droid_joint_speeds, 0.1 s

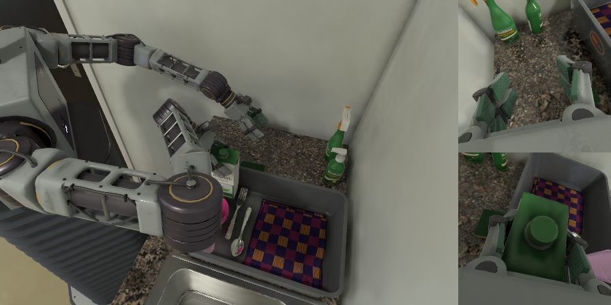R joints 95 47 -112 130 -135 104 129, 503 -233 197, 52 -51 -69, -70 -71 -1, 59. L joints 67 20 -80 84 49 -43 -153, 702 -109 161, 54 -52 -66, -69 -72 0, 76. Torso joints 497. Camera 260 -733 893, 30 58 -76, 89 -45 0

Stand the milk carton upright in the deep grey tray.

[-0.15, -0.04, -0.08, -0.08, -0.16, -0.07, 0.07, 0.56, -0.01, 0.00, 0.00, 0.00, -0.01, 0.01, 0.01, 0.32, 0.006]
